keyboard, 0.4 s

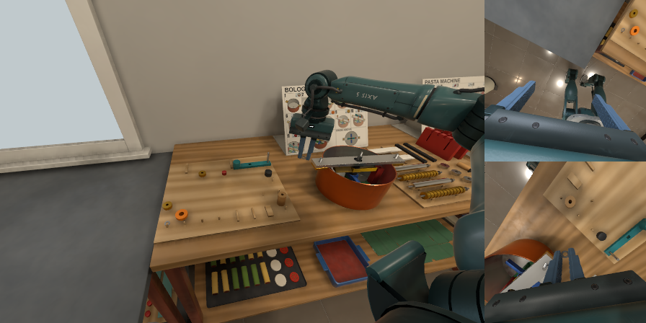R 195 326 483, 0 100 -1, -91 0 40, 14. L -333 167 50, 0 100 0, 91 0 41, 110. Base. Head -24 36. Camera 477, 0 59 81, 100 0 0

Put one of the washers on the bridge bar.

R> d47 r11 w11 e1 x6
